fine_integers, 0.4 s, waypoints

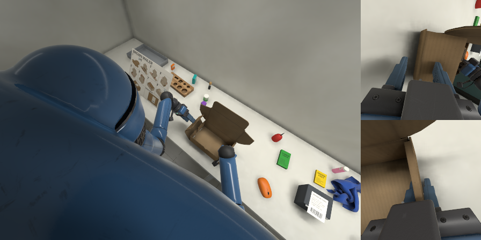R 466 -12 22, 41 -8 -91, -3 -100 7, 16. L 462 299 93, 24 -65 -72, -2 -74 67, 54. Base. Camera 77 42 890, 37 33 -87, 66 -75 0
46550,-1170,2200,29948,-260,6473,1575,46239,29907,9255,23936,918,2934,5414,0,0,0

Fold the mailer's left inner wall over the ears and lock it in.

46528,-1522,1159,29304,-213,6985,746,46170,23269,9258,23928,995,3056,5715,1,1,-1
